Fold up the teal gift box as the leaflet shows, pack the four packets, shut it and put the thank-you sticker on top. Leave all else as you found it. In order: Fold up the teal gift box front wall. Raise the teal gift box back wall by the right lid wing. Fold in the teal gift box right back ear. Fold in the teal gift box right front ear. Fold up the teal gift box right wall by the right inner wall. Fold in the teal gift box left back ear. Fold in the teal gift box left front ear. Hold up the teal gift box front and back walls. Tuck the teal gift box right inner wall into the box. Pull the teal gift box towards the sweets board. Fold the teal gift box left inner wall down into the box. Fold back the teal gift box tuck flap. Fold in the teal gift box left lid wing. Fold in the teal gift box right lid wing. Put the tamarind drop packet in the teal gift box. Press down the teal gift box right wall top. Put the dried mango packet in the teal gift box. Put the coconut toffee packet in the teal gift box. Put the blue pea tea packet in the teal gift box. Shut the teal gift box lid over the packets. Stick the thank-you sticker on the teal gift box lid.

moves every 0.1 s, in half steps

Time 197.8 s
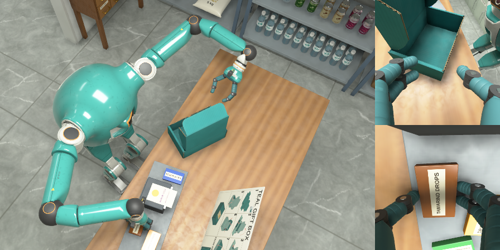C564 R460885322499600495596499471052t500466646i512535647m488535647e386827320 L548853466448561441425500566056t500537646i512464647m488464647e518821544

R500500500t500510498i500493499m500492499
R500490500i500492499
R500476500m500492499
R500456500e500478504
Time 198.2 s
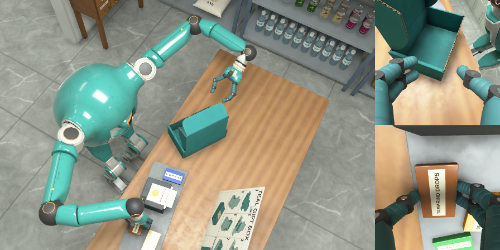C564 R460883322499600495596500471051t500466645i512534646m488534647e386827321 L549853466448561441425500566056t500537646i512464647m488464647e518821544

R501446498
R500462500
hold
hold
hold
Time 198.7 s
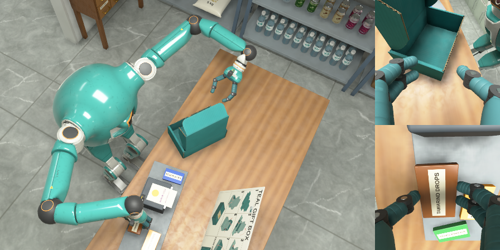C564 R460876322499600495596500471051t500466645i512534646m488534647e386824321 L549853466448561441425500566056t500537646i512464647m488464647e518821544

R486456506
R472414515498498499500
R471402535498494499500
R478416556498492499500
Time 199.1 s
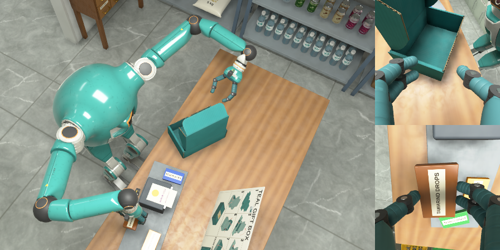C564 R455861326500600494596499473051t500466645i512534646m488534647e383819322 L548853466448561441425500566056t500537646i512464647m488464647e518821544

R490428573496492498500
R499440587496490498500
R508452596496488498500e536470509
R512462600496488498500e546466512
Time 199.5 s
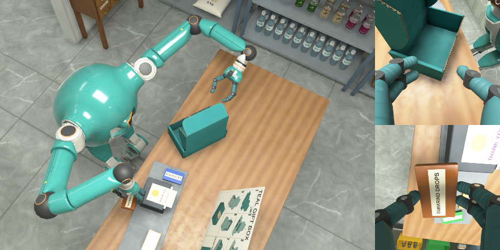C564 R454848345502600492598496481051t500466645i512534646m488534647e387813324 L548853466447561441425500566056t500537646i512464647m488464647e518821544

R518472603496488498500e558470513
R522478603496488498500e567470518
R527484603496486498500e567458527
R531488603496486498500e567450536
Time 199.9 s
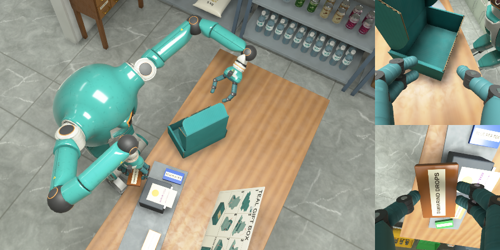C564 R459842368504599488599495491051t500466645i512534646m488534647e400805329 L549853466447561441425500566056t500537646i512464647m488464647e518822544

R534494602497488496500e574458539
R536496603497486496500e585470545
R539498600496486498500e588472553
R542504599496486498500e586474561
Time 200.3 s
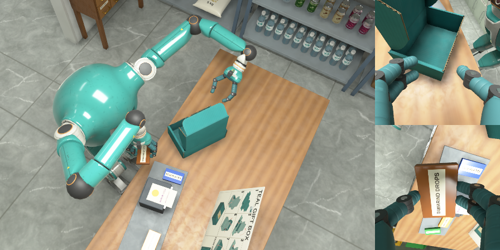C564 R466841390507599486600493501051t500466645i512534646m488534647e418797339 L548854466447561441425500566056t500537646i512464647m488464647e518821544

R547506598495484497500e582476568
R550508597495484497500
R554510594495484497500
R557512591495484497500
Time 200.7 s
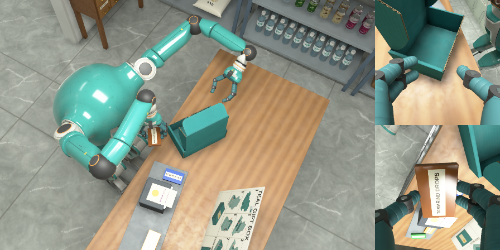C564 R475843409509598482599493511051t500466645i512534646m488534647e436793356 L548854466448561441425500566056t500537646i512464647m488464647e518821544

R561516589495484497500
R565520584493484496500e558502590
R571522578493482496500e551506590
R578524573493480496500e546516586
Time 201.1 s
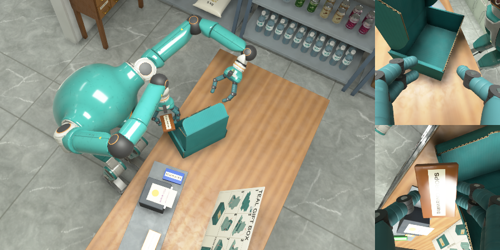C564 R491847430514597478596492525051t500466645i512534646m488534647e449794376 L548853466448561441425500566056t500537646i512464647m488464647e518821544

R583526562493480496500e543524584
R588530551492482498500e537530581
R597532535492482498500e534536575
R600536519492482498500e529542566
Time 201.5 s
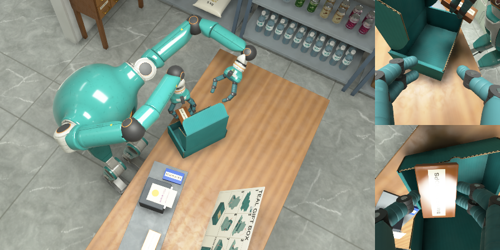C564 R507853441517595474593493537051t500466645i512534646m488534647e458801395 L548853466448561441425500566056t500537646i512464647m488464647e518821544

R598540500494482499500e529554550
R590544485497484501500
R564558480505490503500
R535572484513494506500
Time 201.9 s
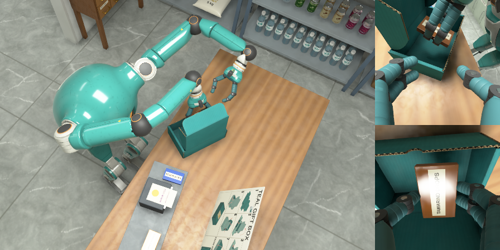C564 R528864441519595474588495548051t500466645i512534646m488534647e463812403 L549853466448561441425500566056t500537646i512464647m488464647e518821544

R514576485516496508500
R506570487517498506500
R504558491515498505500
R504544493511500505500
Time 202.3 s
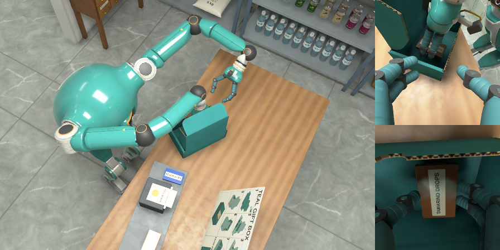C564 R530878439515598485587495549051t500466645i512534646m488534647e466823397 L549853466448561441425500566056t500537646i512464647m488464647e518821544

R503534495509500504500
R503528495507500504500t500507499i500495499m500494499e503516490
R502518496t500502500i500498500m500498500e500504496
Rt500499500i500501500m500501500
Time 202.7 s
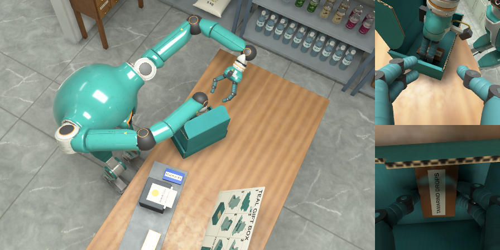C564 R531885438512599491587495549051t500466645i512534646m488534647e467826395 L548853466448561441425500566056t500537646i512464647m488464647e518821544

Rt500498500i500502500m500502500
Rt500497500i500504500m500504500
Rt500496500i500505500m500504500
Rt500495500i500504500m500504500
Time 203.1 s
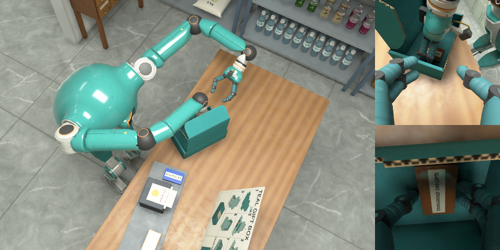C564 R531886438512599491587494549058t500463646i512538646m488538647e467826395 L549854466448561441425500566056t500537646i512464647m488464647e518821544

Ri500502500
hold
hold
R500494500498500499500
R498468504493500496500
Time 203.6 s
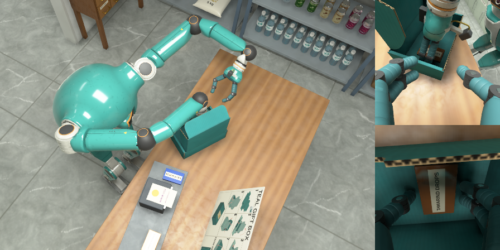C564 R531885438512599490587494549064t500459646i512540646m488540647e467826395 L549853466448561441425500566056t500537646i512464647m488464647e518821544

R496438509486500493500
R495426511482500491500
R493424510482500491500
R482424504486502493500
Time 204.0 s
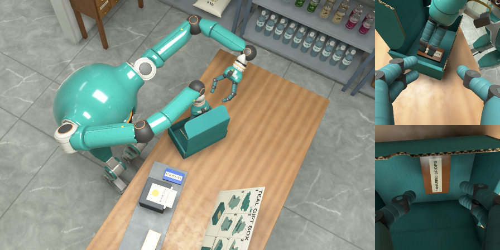C564 R530872439517597480587495550064t500459646i512540646m488540647e465817400 L548853466448561441425500566056t500537646i512464647m488464647e518821544

R469430495491502496500e482450491
R446456478501500503500e481458448
R426484461511500510500e480476410
R418498454518500513500e477490394
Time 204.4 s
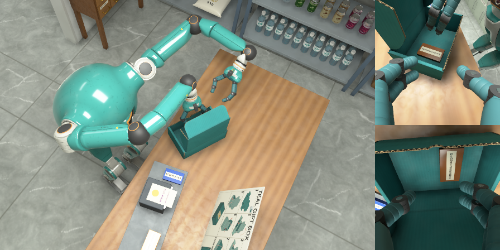C564 R518860435517596479587495549064t500459646i512540646m488540647e461808390 L548853466448561441425500566056t500537646i512464647m488464647e518821544

R418502454519500516500e473502397
R417500456519500516500e472508405
R416502458519500516500e464510406
R420502458519500516500
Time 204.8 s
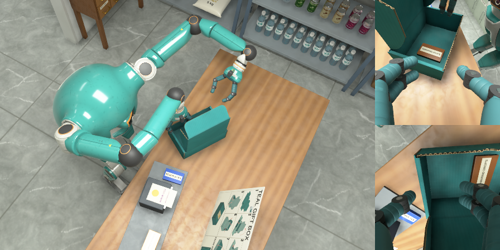C564 R500860426507599492587498549064t500459646i512540646m488540647e454808369 L549853466448561441425500566056t500537646i512464647m488464647e518821544

R428506461515500514500
R445514470511500510500
R464518482
R482514491
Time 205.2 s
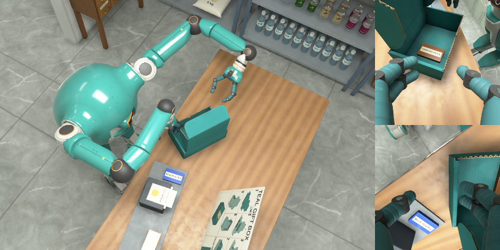C564 R488862419501600500587499549064t500459646i512540646m488540647e448812356 L548853466448561441425500566056t500537646i512464647m488464647e518821544

R495506497
hold
hold
R500508504
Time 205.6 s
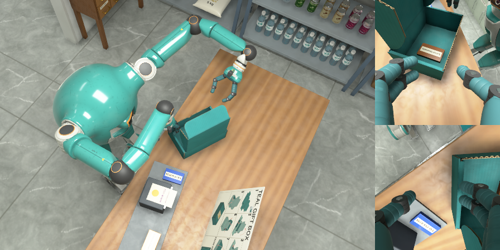C564 R487863419500600500587500549064t500459646i512540646m488540647e448812355 L549853466448561441425500566056t500537646i512464647m488464647e518821544

R500516509
R499518506
R499518502
R500518500
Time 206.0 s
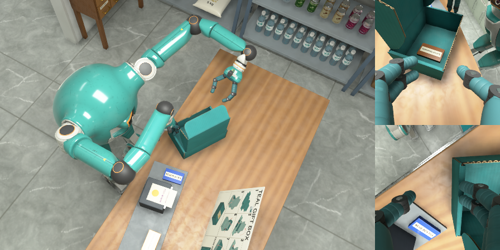C564 R487867420500600500587500549064t500459646i512540646m488540647e449814356 L549853466448561441425500566056t500537646i512464647m488464647e518821544

R500516500
R500518500
R500522500
R498524499
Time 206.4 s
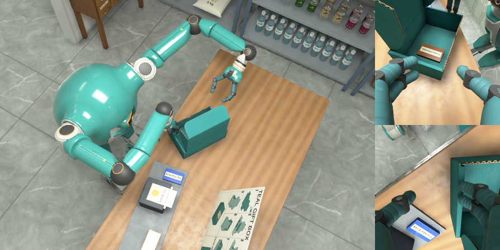C564 R487868420503600501587497549063t500459646i512538645m488539646e449815355 L548853466448561441425500566056t500537646i512464647m488464647e518821544

R496528498i500502502
R496528498m500502501
R496528498i500503502
Rm500502502
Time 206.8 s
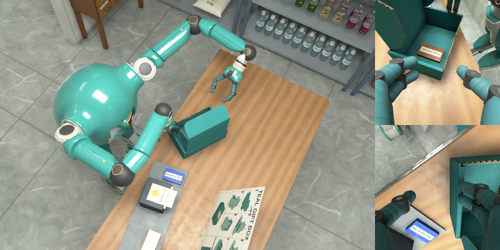C564 R487868420504600502587495549063t500459646i512539645m488539646e449815354 L548853466448561441425500566056t500537646i512464647m488464647e518821544

Ri500503503m500503502
hold
Ri500504503m500503502
R498528499
hold
R498526499t500498500i500507503m500506502
R498510499
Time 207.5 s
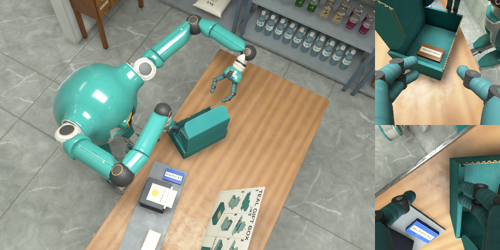C564 R487868420504600502587495549064t500459646i512539646m488539646e448815354 L548853466448561441425500566056t500537646i512464647m488464647e518821544

R498492499i500508503m500507502e504486513
R496472500m500503500e501474516
R489454495i500502499m500499499
R475466461496506503500i500497498m500497499
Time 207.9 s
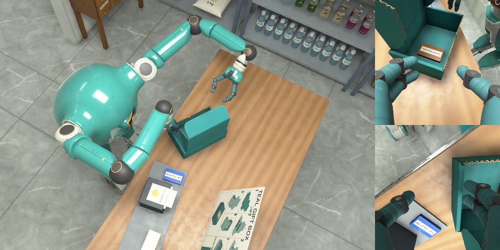C564 R486862420501600501587499549071t500457646i512546649m488544648e448811355 L549853466448561441425500566056t500537646i512464647m488464647e518821544

R464488424496514503500i500496498m500498499
R460498406497516501500
R459498403497516501500
R460498406496516503500e423502439
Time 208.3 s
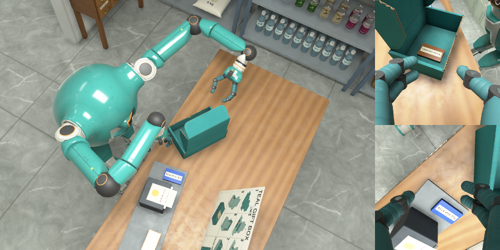C564 R478861401500600499592500539068t500457646i512542647m488542647e435812341 L549853466448561441425500566056t500537646i512464647m488464647e518821544

R462498407496516503500e423502448
R465498404496516503500e424504455
R467498405497518501500
R470498404497518501500
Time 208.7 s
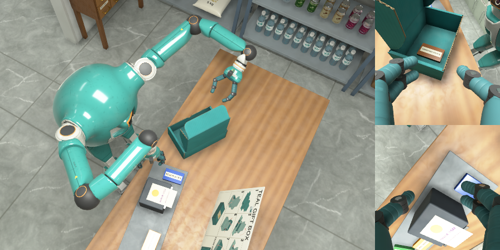C564 R471860380499600497596502527068t500457646i512542647m488542647e417813331 L549853466448561441425500566056t500537646i512464647m488464647e518821544

R472498403495520502500
R477498403495520502500
R480498402496520500500
R488498400496524500500
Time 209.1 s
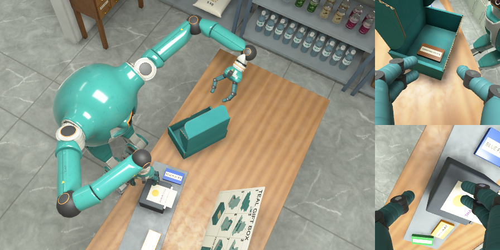C564 R465860358498600494599502513068t500457646i512542647m488542647e403816325 L549853466448561441425500566056t500537646i512464647m488464647e518821544

R498496401493526501500e465502494
R516498405493528501500e486500497
R532500409494530499500e511502501
R551510416494530499500
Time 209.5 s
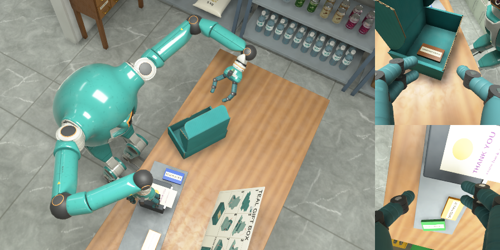C564 R467859339497600491600503494068t500457646i512542647m488542647e399816324 L548853466448561441425500566056t500537646i512464647m488464647e518821544

R563518424492528498500
R551530425492524498500
R530540419495520497500
R504542412496516498500
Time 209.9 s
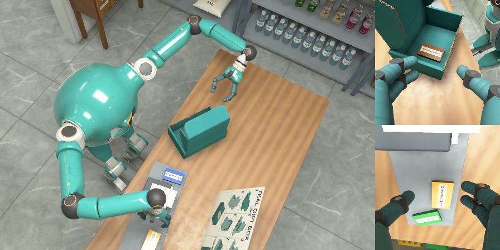C564 R479865319495599488596501472068t500457646i512542647m488542647e408820325 L549853466448561441425500566056t500537646i512464647m488464647e518822544

R488538418496512498500
R486522448496506498500
R495506484
hold
